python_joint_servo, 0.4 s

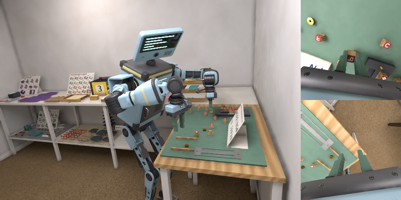R joints 114 54 -77 85 -90 104 39, 540 -373 214, 0 1 -100, -14 -99 -1, 36. L joints 99 48 -78 118 -98 90 96, 440 184 103, 5 -9 -99, -45 89 -10, 19. Torso joints 446. Base. Camera 1054 -1118 633, -64 71 -29, 76 64 -11
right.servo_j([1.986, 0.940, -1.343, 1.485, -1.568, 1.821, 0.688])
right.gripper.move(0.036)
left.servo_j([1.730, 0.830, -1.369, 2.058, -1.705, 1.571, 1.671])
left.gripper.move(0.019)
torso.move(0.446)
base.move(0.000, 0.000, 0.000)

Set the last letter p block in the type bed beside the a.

right.servo_j([1.988, 0.940, -1.342, 1.484, -1.568, 1.823, 0.687])
left.servo_j([1.717, 1.038, -1.349, 1.877, -1.654, 1.486, 1.238])
left.gripper.move(0.000)
